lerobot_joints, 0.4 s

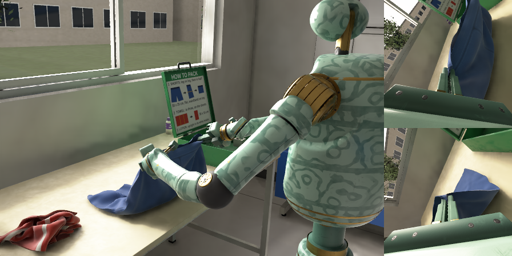R joints 50 32 -73 97 10 -73 151, 598 -149 206, 91 -1 -41, -32 -64 -70, 3. L joints 32 38 -38 84 99 -27 -108, 600 187 212, 71 -64 -30, -47 -11 -88, 4. Torso joints 452. Base. Camera -238 1140 684, 55 -79 -27, -82 -57 3
{"right_j1.pos": 49.6, "right_j2.pos": 32.3, "right_j3.pos": -73.2, "right_j4.pos": 97.1, "right_j5.pos": 9.5, "right_j6.pos": -73.0, "right_j7.pos": 151.5, "right_grip.pos": 3, "left_j1.pos": 31.8, "left_j2.pos": 38.3, "left_j3.pos": -38.2, "left_j4.pos": 84.1, "left_j5.pos": 99.2, "left_j6.pos": -26.9, "left_j7.pos": -108.3, "left_grip.pos": 3, "t1.pos": 452.4, "forward.pos": 0.0, "left.pos": 0.0, "turn_left.pos": 0.0}

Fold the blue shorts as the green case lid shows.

{"right_j1.pos": 40.5, "right_j2.pos": 32.1, "right_j3.pos": -69.3, "right_j4.pos": 98.9, "right_j5.pos": 0.6, "right_j6.pos": -72.2, "right_j7.pos": 151.8, "right_grip.pos": 5, "left_j1.pos": 24.6, "left_j2.pos": 38.2, "left_j3.pos": -35.4, "left_j4.pos": 86.4, "left_j5.pos": 102.0, "left_j6.pos": -24.2, "left_j7.pos": -116.7, "left_grip.pos": 3, "t1.pos": 452.3, "forward.pos": 0.2, "left.pos": -0.1, "turn_left.pos": 0.0}
